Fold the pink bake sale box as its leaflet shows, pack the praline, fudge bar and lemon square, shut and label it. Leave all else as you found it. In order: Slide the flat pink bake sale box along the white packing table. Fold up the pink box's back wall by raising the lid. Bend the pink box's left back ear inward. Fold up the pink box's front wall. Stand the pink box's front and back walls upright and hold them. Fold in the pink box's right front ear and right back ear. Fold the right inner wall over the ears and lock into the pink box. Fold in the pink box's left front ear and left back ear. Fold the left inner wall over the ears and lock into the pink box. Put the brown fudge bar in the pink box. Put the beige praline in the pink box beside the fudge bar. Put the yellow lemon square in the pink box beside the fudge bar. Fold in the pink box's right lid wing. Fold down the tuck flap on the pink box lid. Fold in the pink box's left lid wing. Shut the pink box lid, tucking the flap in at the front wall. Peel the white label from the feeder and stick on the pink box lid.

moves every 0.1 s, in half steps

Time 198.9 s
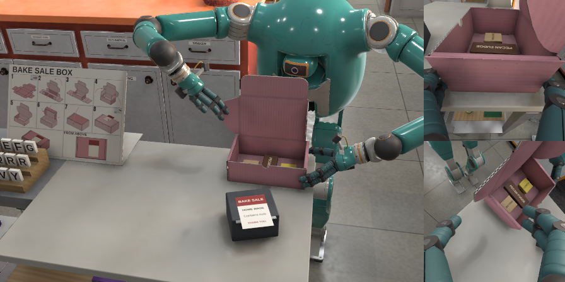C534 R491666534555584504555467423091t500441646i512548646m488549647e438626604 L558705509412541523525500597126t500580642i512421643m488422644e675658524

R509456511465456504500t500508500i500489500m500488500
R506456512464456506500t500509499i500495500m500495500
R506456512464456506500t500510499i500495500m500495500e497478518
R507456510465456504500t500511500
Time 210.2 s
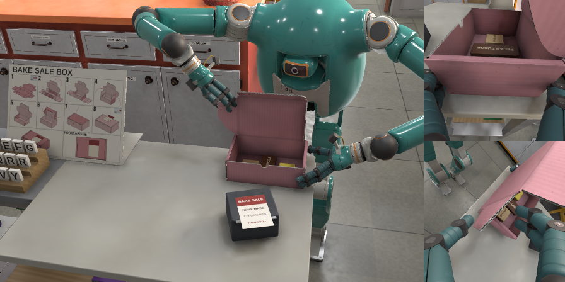C534 R500668541559580489544456422062t500460646i512539647m488539646e436623617 L555706510411541521523500597126t500583641i512419642m488422644e674659523

R523524492489474495500
R513514492484462491500
R506506495481454489500
R503502492480450490500
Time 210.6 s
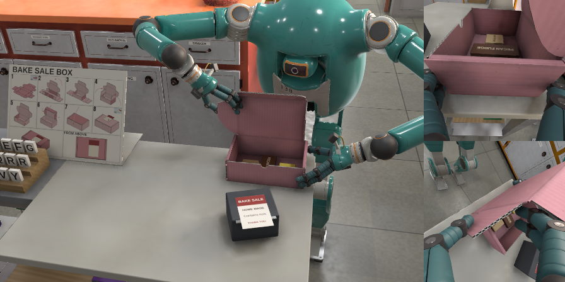C534 R503670540566575497559446439062t500459646i512539647m488539646e436630612 L555706510411541521523500597126t500583641i512419642m488422644e674659523

R503500492481448496500
R504500491481448499500
R504498488481448499500
R503498485484448496500t500501500e519516447
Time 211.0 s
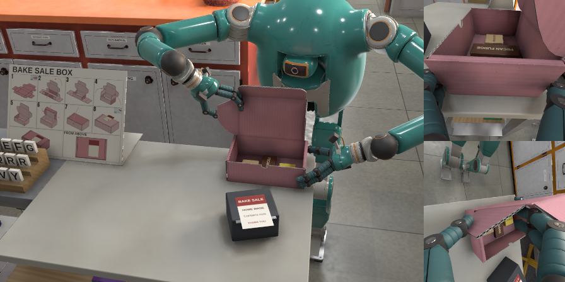C534 R504670538566574514575438478062t500460646i512539647m488539646e439636602 L555706510411541521523500597126t500583641i512419642m488422644e674659524

R505498479487454488500 Li500508503m500522507
R506496475490462483500
R508492471494476478500i500501500
R508490471495490472500
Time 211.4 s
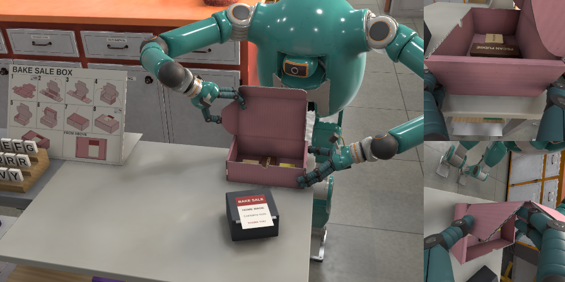C534 R505669533571566525568427499062t500460646i512538647m488539646e444640591 L556706510411541521523500597126t500583641i512419642m488422644e674659524

R506490475496498465500
R501490481495504459500
R497490490491504454500t500501499
R491492499482500453500e499542522
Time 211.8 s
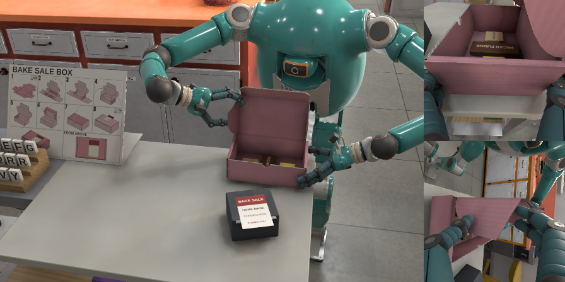C534 R506666530588542521543410502063t500459645i512539647m488539646e445648591 L556706510411541521522500597126t500583641i512419641m488422644e674659524

R489494505474496454500e500542524 L499500502
R489496509466494458500t500502500e502544524 Lm500523507
R491500513460492466500t500502500e504542522
R492500514455492473500e503534520
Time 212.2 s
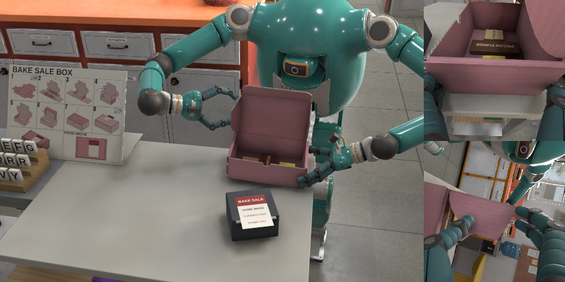C534 R503665532596521517516405528062t500460645i512539647m488539646e445657596 L556706510411540521522500597126t500583641i512419641m488422644e674659524

R496504516450490481500e502526518
R499504519447490489500
R502506518445490497500
R503506517446492503500t500501501
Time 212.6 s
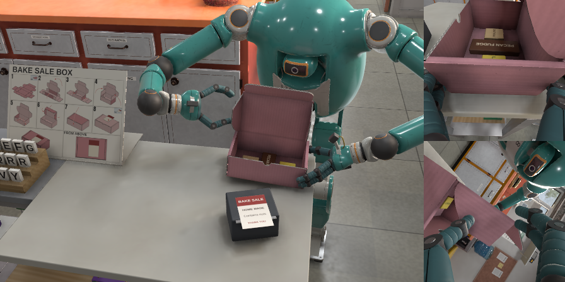C534 R503666536596522516507423563061t500461645i512539647m488539646e445661601 L556706510411540521523500597126t500583641i512419641m488422644e674659524

R503506517445496507500
R504508515446498513500e486498537
R507508515449502515500t500499500e484494543
R509508511455506515500e488498548
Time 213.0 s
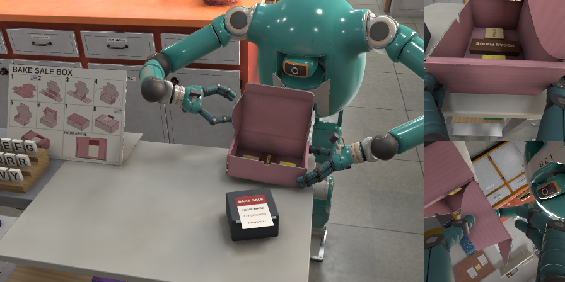C534 R503668538594535504513453587061t500461646i512539647m488539646e443662608 L556706510411540521523500597126t500583641i512419641m488422644e674659524

R509506509466508510500e491500543
R505506506478508506500
R503504502490504503500t500498500
R502500501
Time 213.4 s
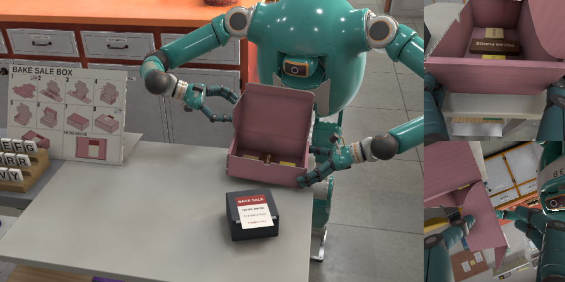C534 R504669539592539495520467592061t500461645i512539647m488539646e441662615 L556706510411540521523500597126t500583641i512419641m488422644e674659524

hold
hold
R508496496499500502500t500504500i500496500m500496500
R514490491498502506500t500512500i500488500m500488500 Lt500484506m500524507
R522482486496502512500t500512500i500488500m500488500
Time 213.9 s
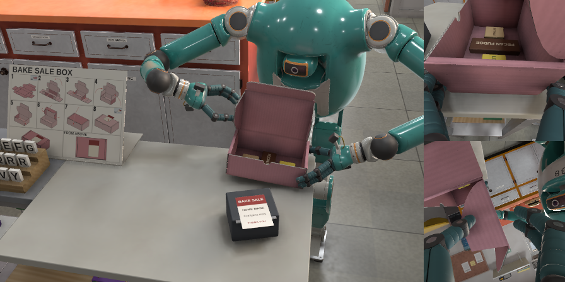C534 R505668539592540494520467592058t500462645i512537647m488537646e441661614 L556706510411540521523500597126t500583641i512419641m488422644e674659524

R529478484496504516500t500512500i500488500m500488500
R532482483493502517500t500512500i500488500m500488500
R529490487491502513500t500512500i500487500m500488500
R524498490490500507500t500503499i500497499m500498499
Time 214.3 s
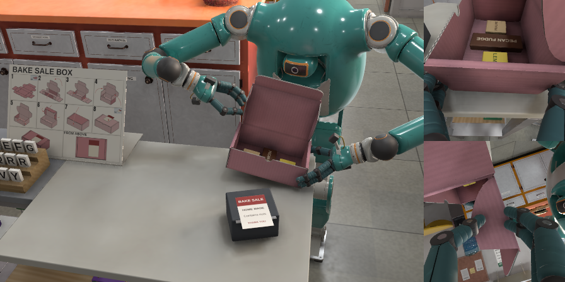C534 R511664535586550490526475593024t500480645i512520647m488521646e441657610 L556706510411540522524500597126t500584640i512419641m488424645e674659524

R522506494489500505500t500511496i500491497m500491498 Lm500521506
R523510495490500503500t500520491i500484494m500484495
R523512495490502503500t500524489i500481493m500481495
R522512496493504503500t500516493m500488497
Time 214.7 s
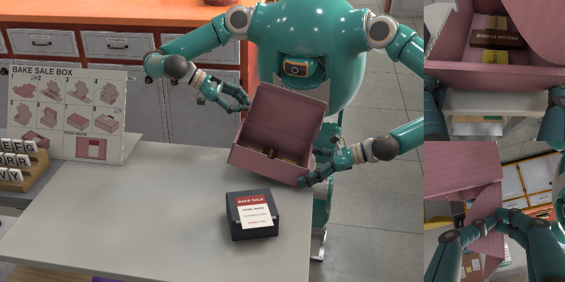C534 R515665534585551486527483595000t500497638i512506642m488505640e441658609 L556706510411540522524500597126t500583640i512419641m488424645e674659524

R520510497493504503500t500506499i500494499m500496501e498500503
R516508499t500486507i500510505m500512507
Rm500513507
R504504501t500488505m500515507
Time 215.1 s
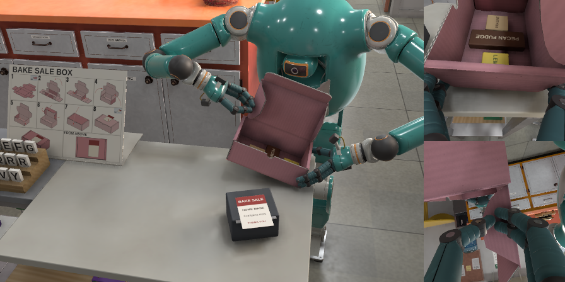C534 R518666533584552483528486595003t500489643i512511645m488509644e441658610 L556706510411540522524500597126t500583640i512420642m488424645e674660524

R500500500m500513505 L500500500500500500500
hold
Rm500507502
Lt500482508i500506503m500520506
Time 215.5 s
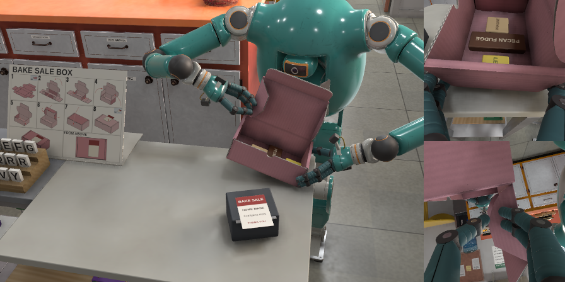C534 R518665533584552483528486595014t500485645i512514647m488517648e441658609 L556706510411540523525501597126t500583640i512420642m488424645e674660524

hold
Rm500504501
R503504502
R509506504499500502500m500503501
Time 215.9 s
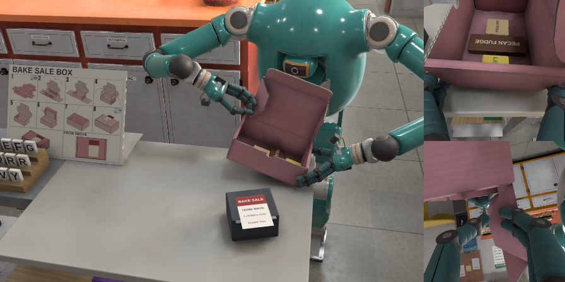C534 R518665533584552483528486595014t500485645i512514647m488517648e441658609 L556706510411540523525501597126t500584640i512420642m488424645e674660524

R511506505
R511506505m500502500
R508504506
R508504506m500502500
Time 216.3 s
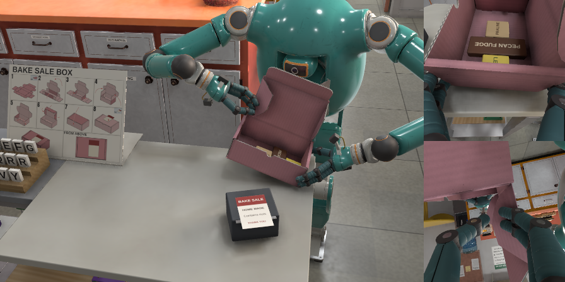C534 R519666534583552482529487595013t500485645i512514647m488516647e441659610 L556706510411540523526501597126t500584640i512420642m488424645e674660524

hold
R502504504m500503501
hold
R500504503
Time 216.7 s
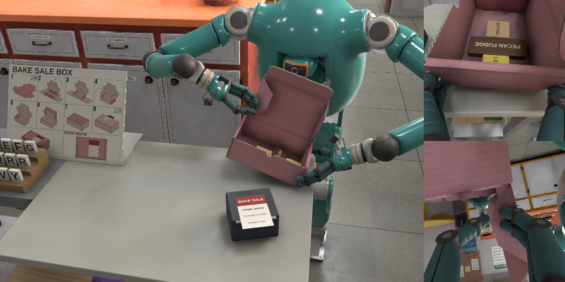C534 R520666535583552482528487595013t500484645i512514647m488515646e441659610 L556706510411540523526501597126t500584640i512420642m488424645e674660524

R500502503
R500502503
Rm500503502
hold
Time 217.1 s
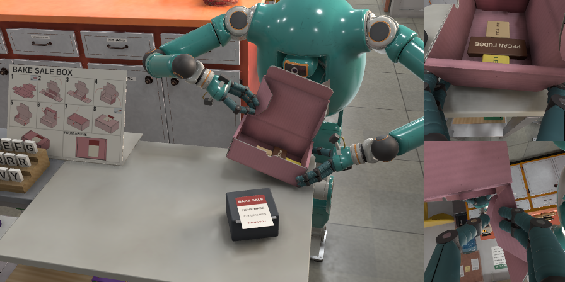C534 R520666535583552482529487595013t500484645i512514647m488514646e441659610 L556706510411540523526501597126t500584640i512420642m488424645e674660524

hold
hold
R498506503t500493500i500508500m500512501 L498500499501496498500
R495508504t500491500i500509500m500515501 L498500499501496496500i500505502m500519505
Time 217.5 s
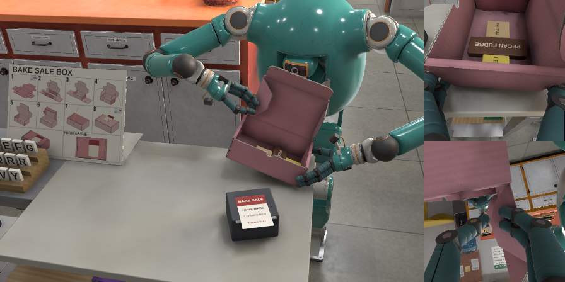C534 R519666535583552482529487595015t500483646i512515646m488515647e441659611 L556706510411540523526501597126t500584640i512420642m488424645e674660524

R489512505t500493500m500516500 L497500498500496493500
R485514507i500506500m500513500 L497500498499496492500
R483518507i500502500 L497500498497496490500t500481507i500514506m500506502
R480518508 L497500500498498489500t500481506i500520508m500506502
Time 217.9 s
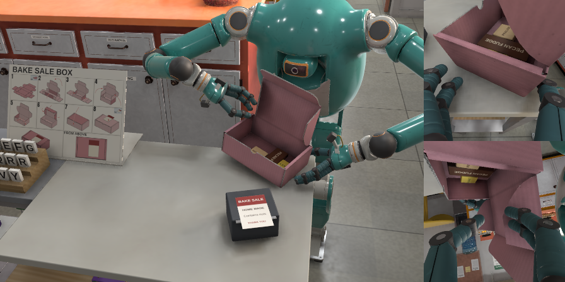C534 R517668536583552482528487595033t500476646i512523646m488529647e440660613 L555706510413544522525501597119t500569647i512424644m488442650e673656522

R480516508i500499500m500500501 L497500500498498489500t500484504i500518507m500505501
R484512506m500498500 L497500500497498490500t500492500i500510503m500503499
Rm500496500 Lt500502498i500500499m500496498
Rm500494500 Lt500509497i500495498m500493497
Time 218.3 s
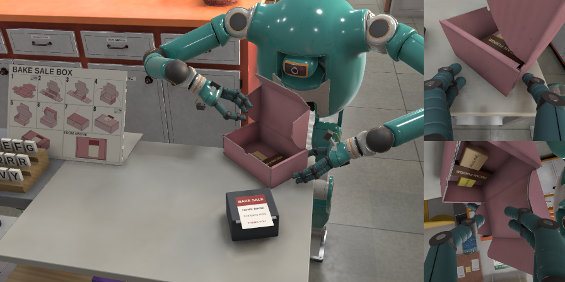C534 R513671538583552482529487595033t500476646i512523646m488530647e440660616 L555706510416550521524501597093t500554650i512441650m488446650e671652519

Rm500494500 L500500500t500505497i500497498m500496498
Lt500499498i500501499m500501499
R498500499 L500500500500502500500t500496497i500499498m500499498
R496502499 L502502501498504499500t500496498i500500498m500500498
